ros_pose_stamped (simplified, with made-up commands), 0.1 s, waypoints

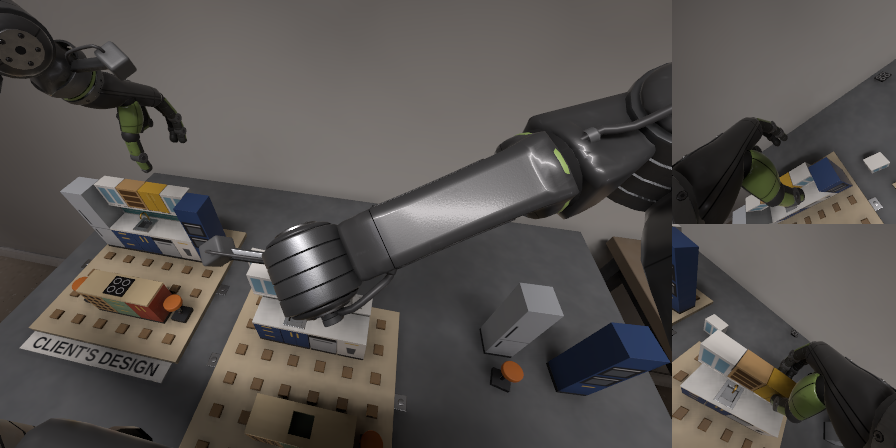R 333 82 182, 1 0 -100, 100 1 1, 26, tips 15 26 124, 24 68 125, 6 67 125, -10 43 56, -22 42 51. L 461 399 295, 0 -1 -100, -100 -2 1, 74, tips 15 -2 124, 24 -91 126, 7 -91 126, -10 -40 66, -21 -39 60. Base. Head 12 47. Camera 100 20 574, 67 14 -73, 21 -98 0
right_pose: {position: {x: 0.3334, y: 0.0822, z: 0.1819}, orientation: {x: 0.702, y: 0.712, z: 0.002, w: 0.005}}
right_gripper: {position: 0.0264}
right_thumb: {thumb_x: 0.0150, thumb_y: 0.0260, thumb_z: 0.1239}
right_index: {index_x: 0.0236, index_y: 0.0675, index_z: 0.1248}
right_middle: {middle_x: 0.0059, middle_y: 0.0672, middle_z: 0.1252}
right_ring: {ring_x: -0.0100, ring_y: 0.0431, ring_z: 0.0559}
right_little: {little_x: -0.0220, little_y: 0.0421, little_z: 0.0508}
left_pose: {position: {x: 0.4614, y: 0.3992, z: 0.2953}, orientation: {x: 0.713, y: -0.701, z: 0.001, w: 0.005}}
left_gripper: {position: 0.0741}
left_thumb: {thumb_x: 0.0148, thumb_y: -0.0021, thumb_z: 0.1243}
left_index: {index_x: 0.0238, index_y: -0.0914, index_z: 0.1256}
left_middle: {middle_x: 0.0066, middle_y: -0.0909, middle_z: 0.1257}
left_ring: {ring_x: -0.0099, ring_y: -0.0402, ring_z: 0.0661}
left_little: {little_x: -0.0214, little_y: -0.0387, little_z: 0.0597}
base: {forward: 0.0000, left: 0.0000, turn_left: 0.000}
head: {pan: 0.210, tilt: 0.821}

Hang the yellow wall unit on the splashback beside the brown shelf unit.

right_pose: {position: {x: 0.3340, y: 0.0823, z: 0.1808}, orientation: {x: 0.702, y: 0.712, z: 0.002, w: 0.005}}
right_gripper: {position: 0.0365}
right_thumb: {thumb_x: 0.0150, thumb_y: 0.0206, thumb_z: 0.1239}
right_index: {index_x: 0.0235, index_y: 0.0728, index_z: 0.1248}
right_middle: {middle_x: 0.0059, middle_y: 0.0725, middle_z: 0.1252}
right_ring: {ring_x: -0.0101, ring_y: 0.0434, ring_z: 0.0558}
right_little: {little_x: -0.0217, little_y: 0.0421, little_z: 0.0507}
left_pose: {position: {x: 0.4611, y: 0.3997, z: 0.2953}, orientation: {x: 0.713, y: -0.702, z: 0.001, w: 0.004}}
left_gripper: {position: 0.0737}
left_thumb: {thumb_x: 0.0149, thumb_y: -0.0030, thumb_z: 0.1244}
left_index: {index_x: 0.0237, index_y: -0.0906, index_z: 0.1256}
left_middle: {middle_x: 0.0065, middle_y: -0.0904, middle_z: 0.1257}
left_ring: {ring_x: -0.0099, ring_y: -0.0411, ring_z: 0.0654}
left_little: {little_x: -0.0212, little_y: -0.0387, little_z: 0.0598}
base: {forward: 0.0004, left: 0.0000, turn_left: 0.000}
head: {pan: 0.204, tilt: 0.820}
